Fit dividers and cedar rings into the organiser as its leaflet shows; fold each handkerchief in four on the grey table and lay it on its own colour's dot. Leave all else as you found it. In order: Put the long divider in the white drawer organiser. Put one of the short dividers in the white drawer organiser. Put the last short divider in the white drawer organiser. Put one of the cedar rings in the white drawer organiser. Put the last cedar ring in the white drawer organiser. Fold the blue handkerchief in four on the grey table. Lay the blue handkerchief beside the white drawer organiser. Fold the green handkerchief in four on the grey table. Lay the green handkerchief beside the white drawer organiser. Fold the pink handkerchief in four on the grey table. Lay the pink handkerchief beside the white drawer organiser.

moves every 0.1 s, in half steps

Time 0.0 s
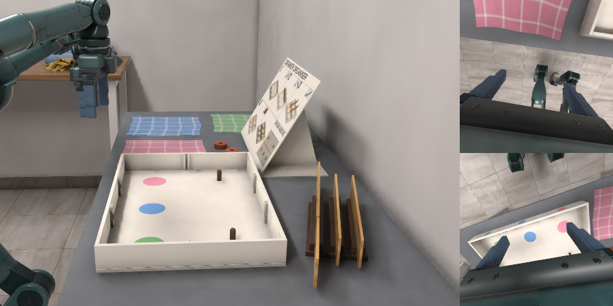C518 R426573543499600499499501600110e390530479 L401591616500600500500500400110e363549680

hold
R500494500 L500494500
R500482500e500482500 L500482500e500482500
R500464500e500464500 L500466500e500464500
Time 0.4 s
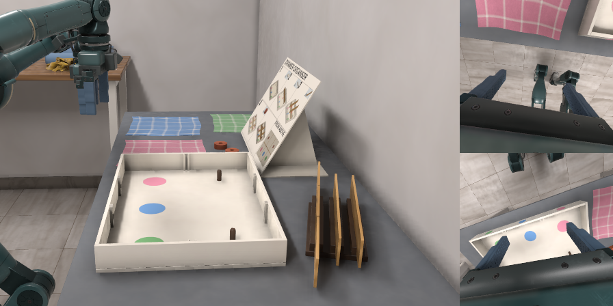C518 R426570543499600499499501600110e390529479 L401588616500600500500500400110e363547680

R500452500e500454500 L500452500e500456500
R500450500e500454502 L500448500e500454498
R500454502e500456502 L500454500e500456500
R498458500e500458500 L500458500e500458500
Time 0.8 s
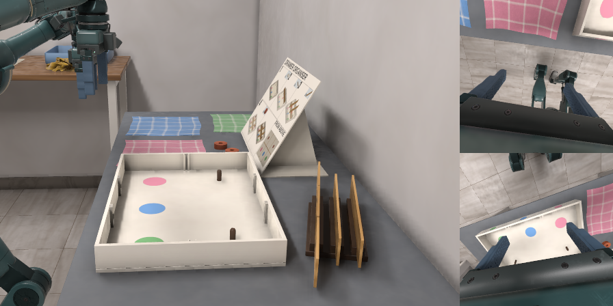C518 R426559543499600499499501600110e390518479 L401578616500600500500500400110e363537679

R500466500e500462498 L500466500e500462500
R500480500e502472498 L500480500e500472502
L500496500
hold
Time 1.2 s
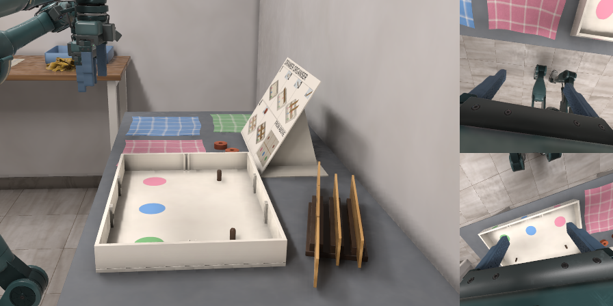C518 R426556543499600499499501600110e390512479 L401574616500600499500499400110e363531680

hold
hold
hold
R500500500 B501499502
B502495508
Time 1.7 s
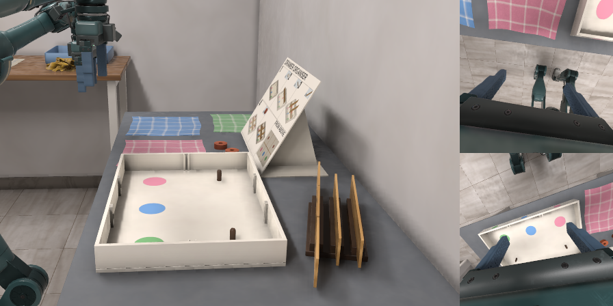C518 R426556543499600499499501600110e390513479 L401574616500600499501499400110e363531680

B504491516
B507486525
B510482532
B512478539
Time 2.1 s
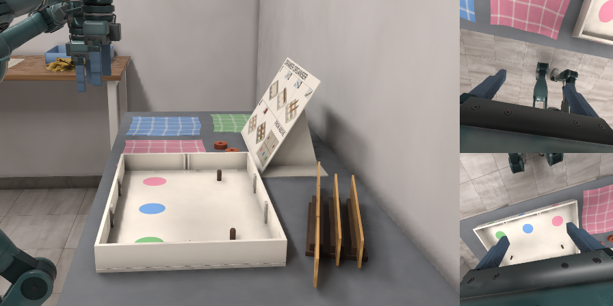C518 R430556545499600499492501600110e399513479 L400574616500600499508499400110e357531677

B513475545
B515472551
B517470556
B518468560
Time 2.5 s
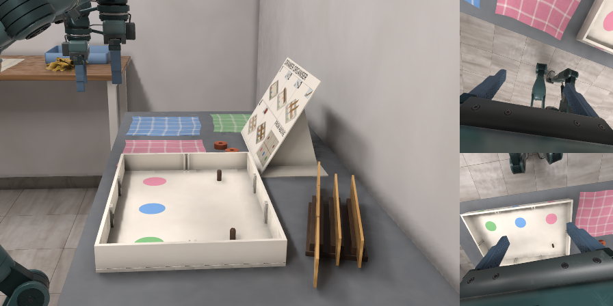C518 R437556551499600499477501597110e417513481 L397574616500600499523499403110e345531670

B519466563
B519465564
B520464565
B520464566
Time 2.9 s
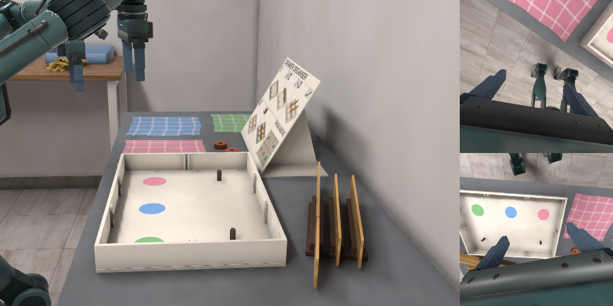C518 R445556560500600499458501591110e439513487 L393574616500600500541499409110e332531659

B520465565
B519466562
B518468560
B516470555
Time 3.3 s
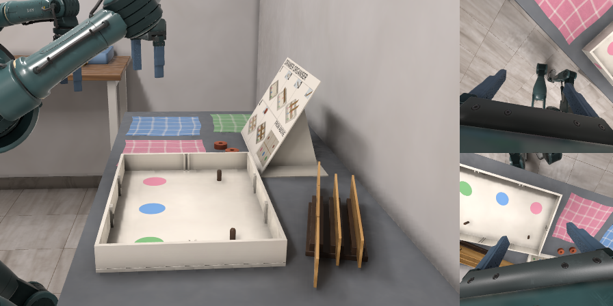C518 R452556570500600499442501581110e459513497 L389574615500600500558500419110e321531645

B515472550
B513475544
B511479539
B509483532
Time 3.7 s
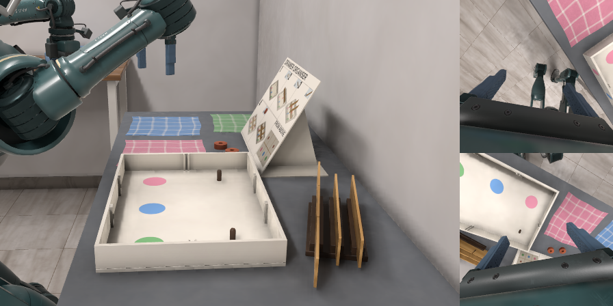C518 R455556578500600499431501572110e473513507 L387574614500600500569500428110e315531634

B507487524
B505491516
B502496508
hold
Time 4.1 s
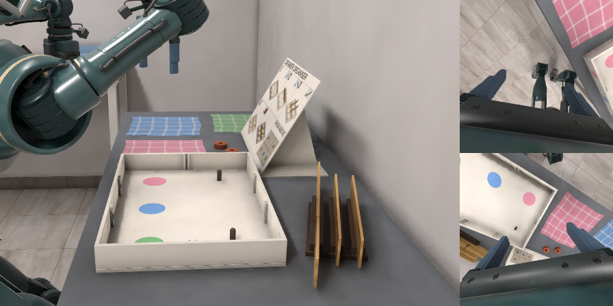C518 R456556582500600499427501568110e478513511 L386574614500600500573500432110e313531630

hold
hold
hold
E497501
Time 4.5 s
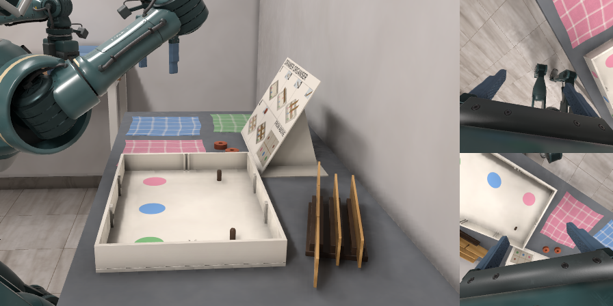C518 R455556582500600499427501568110e477513511 L385574614500600500573500432110e313531630

E480504
E451509
E417516
E390521
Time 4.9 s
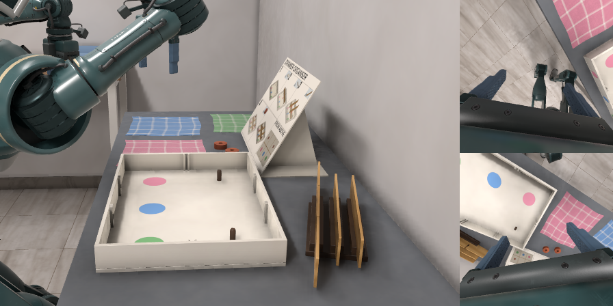C518 R455556582500600499427501568110e477513511 L385574614500600500573500432110e313531630

E377524
E380523
E401519
E434513
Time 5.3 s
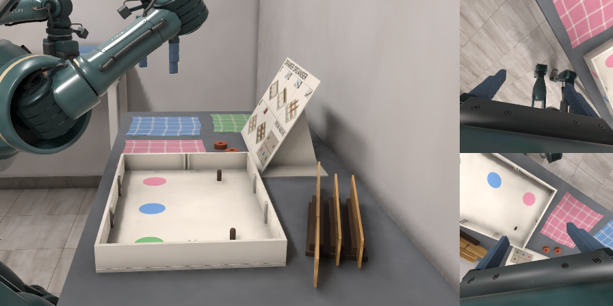C518 R456556582500600499427501568110e477513511 L385574614500600500573500432110e313531630

hold
hold
hold
hold
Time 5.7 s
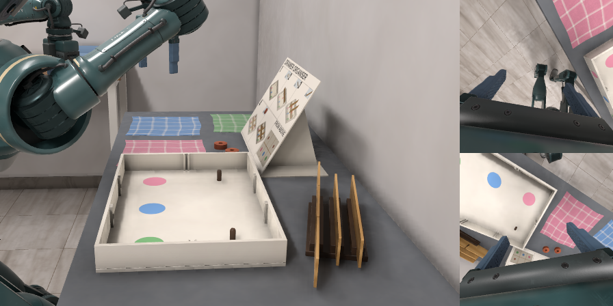C518 R456556582500600499427501568110e477513511 L385574614500600500573500432110e313531630

hold
hold
R515512487500512500460
R531526473500528500460
R550538458500542500460
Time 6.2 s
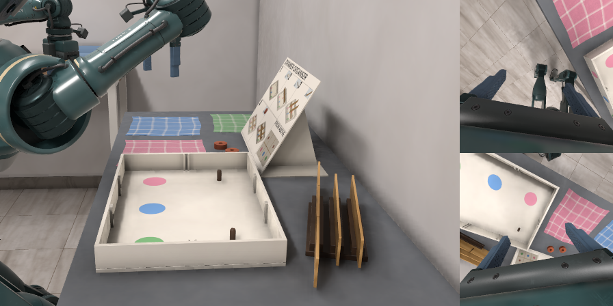C518 R459558579500600499434501575101e480514508 L385574614500600500573499432110e313531630

R562548447500554500460
R569554441500560500460e533520427
R573556439500560500460e529520425
R573556439500560500460e525524427
